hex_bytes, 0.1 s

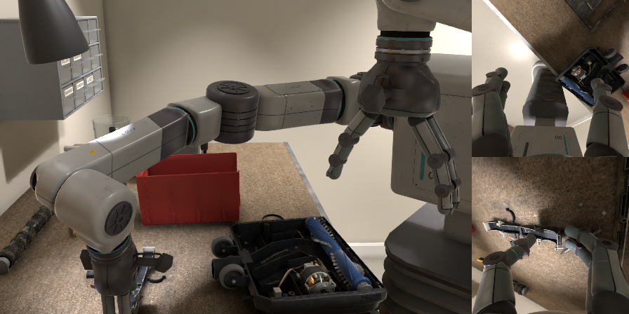R -172 450 622, 0 90 43, 0 43 -90, 45, tips 0 -32 145, 12 30 147, -12 30 147. L 189 205 525, 0 100 0, -74 0 68, 126, tips 0 75 145, 12 -74 147, -12 -74 147. Camera 486, 0 31 95, 100 0 0

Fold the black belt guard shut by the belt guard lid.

8017E77EC800800800A498008008008008008008008008007FC8067FE800800800000800800800800800800800800800
